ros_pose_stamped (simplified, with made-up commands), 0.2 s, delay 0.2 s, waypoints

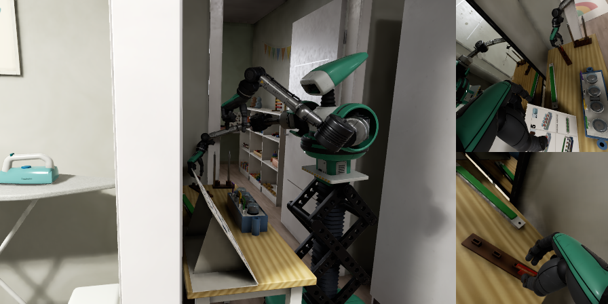R 554 -453 87, -18 15 -97, 93 36 -12, 23, tips 16 27 124, 23 65 125, 7 65 126, -10 41 66, -21 39 60. L 505 147 424, 0 0 -100, -50 87 0, 48, tips 15 -4 124, 15 -90 125, 6 -44 74, -10 -41 66, -22 -40 60. Base. Camera 826 1310 549, -24 -95 -18, -97 24 3
right_pose: {position: {x: 0.5538, y: -0.4530, z: 0.0874}, orientation: {x: -0.568, y: -0.815, z: -0.007, w: 0.118}}
right_gripper: {position: 0.0229}
right_thumb: {thumb_x: 0.0156, thumb_y: 0.0273, thumb_z: 0.1242}
right_index: {index_x: 0.0233, index_y: 0.0654, index_z: 0.1254}
right_middle: {middle_x: 0.0066, middle_y: 0.0649, middle_z: 0.1256}
right_ring: {ring_x: -0.0098, ring_y: 0.0407, ring_z: 0.0662}
right_little: {little_x: -0.0213, little_y: 0.0387, little_z: 0.0598}
left_pose: {position: {x: 0.5050, y: 0.1468, z: 0.4237}, orientation: {x: 0.256, y: -0.967, z: -0.002, w: 0.001}}
left_gripper: {position: 0.0483}
left_thumb: {thumb_x: 0.0147, thumb_y: -0.0036, thumb_z: 0.1241}
left_index: {index_x: 0.0150, index_y: -0.0900, index_z: 0.1250}
left_middle: {middle_x: 0.0062, middle_y: -0.0436, middle_z: 0.0741}
left_ring: {ring_x: -0.0097, ring_y: -0.0406, ring_z: 0.0661}
left_little: {little_x: -0.0216, little_y: -0.0395, little_z: 0.0595}
base: {forward: 0.0000, left: 0.0000, turn_left: 0.000}

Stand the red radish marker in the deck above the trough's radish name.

right_pose: {position: {x: 0.5533, y: -0.4541, z: 0.0718}, orientation: {x: -0.570, y: -0.813, z: -0.007, w: 0.116}}
right_gripper: {position: 0.0103}
right_thumb: {thumb_x: 0.0149, thumb_y: 0.0332, thumb_z: 0.1242}
right_index: {index_x: 0.0235, index_y: 0.0578, index_z: 0.1254}
right_middle: {middle_x: 0.0066, middle_y: 0.0558, middle_z: 0.1257}
right_ring: {ring_x: -0.0099, ring_y: 0.0407, ring_z: 0.0663}
right_little: {little_x: -0.0211, little_y: 0.0387, little_z: 0.0599}
left_pose: {position: {x: 0.5051, y: 0.1467, z: 0.4236}, orientation: {x: 0.255, y: -0.967, z: 0.000, w: 0.001}}
left_gripper: {position: 0.0484}
left_thumb: {thumb_x: 0.0148, thumb_y: -0.0039, thumb_z: 0.1242}
left_index: {index_x: 0.0150, index_y: -0.0902, index_z: 0.1250}
left_middle: {middle_x: 0.0062, middle_y: -0.0435, middle_z: 0.0733}
left_ring: {ring_x: -0.0097, ring_y: -0.0406, ring_z: 0.0658}
left_little: {little_x: -0.0215, little_y: -0.0395, little_z: 0.0596}
base: {forward: -0.0001, left: 0.0003, turn_left: -0.001}
